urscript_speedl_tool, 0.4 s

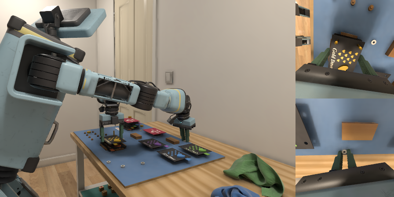R 201 334 1073, 15 97 17, -72 -1 69, 15. L -175 310 1008, -1 100 1, 85 0 53, 87. Base. Camera 358, 0 11 99, 100 -1 0

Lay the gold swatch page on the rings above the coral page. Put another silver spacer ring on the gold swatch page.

speedl(in_tool([0.000, 0.000, 0.000, 0.00, 0.00, 0.00]), a=5) # right
rq_move(255) # right
speedl(in_tool([0.000, -0.001, 0.033, 0.00, 0.00, 0.02]), a=5) # left
rq_move(23) # left
set_base([0.000, 0.000, 0.000])
